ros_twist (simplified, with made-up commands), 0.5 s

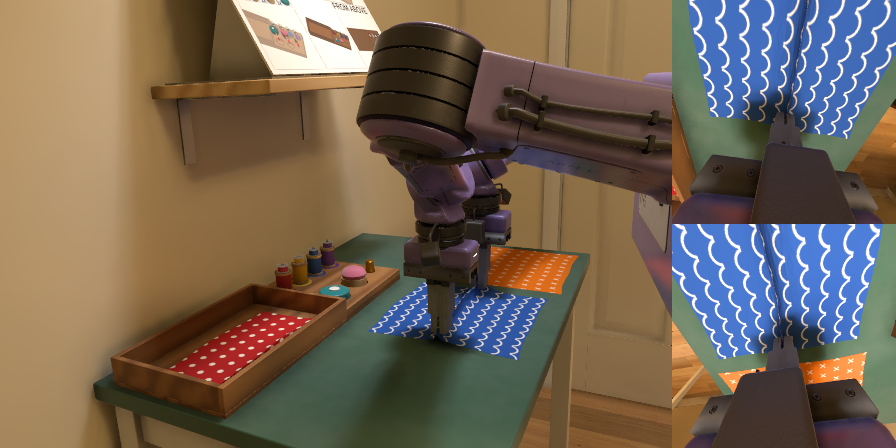R 355 -193 26, 0 0 -100, 99 -16 0, 2. L 387 -5 26, 0 0 -100, -99 16 0, 2. Base. Camera 252 758 373, 34 -91 -24, -94 -34 -5

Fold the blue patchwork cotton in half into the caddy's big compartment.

right_twist: {linear: {x: 0.002, y: 0.002, z: 0.093}, angular: {x: 0.00, y: 0.00, z: 0.00}}
right_gripper: {position: 0.000}
left_twist: {linear: {x: 0.001, y: 0.002, z: 0.092}, angular: {x: 0.00, y: 0.00, z: 0.00}}
left_gripper: {position: 0.000}
cmd_vel: {linear: {x: 0.000, y: 0.000}, angular: {z: 0.000}}
